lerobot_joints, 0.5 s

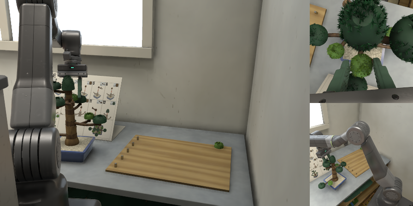R joints -15 44 60 2 95 5, 586 82 237, -32 -6 -95, -18 98 0, 39. Torso joints 465. Base. Camera -518 -308 555, 95 5 -29, 6 -100 2
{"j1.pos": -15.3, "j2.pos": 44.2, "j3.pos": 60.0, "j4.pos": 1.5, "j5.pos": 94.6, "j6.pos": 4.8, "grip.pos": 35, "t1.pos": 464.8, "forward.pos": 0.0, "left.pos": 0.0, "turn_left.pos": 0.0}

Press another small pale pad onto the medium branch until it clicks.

{"j1.pos": -17.9, "j2.pos": 46.1, "j3.pos": 59.3, "j4.pos": 2.6, "j5.pos": 93.3, "j6.pos": 7.3, "grip.pos": 28, "t1.pos": 464.8, "forward.pos": -0.1, "left.pos": 0.0, "turn_left.pos": 0.0}
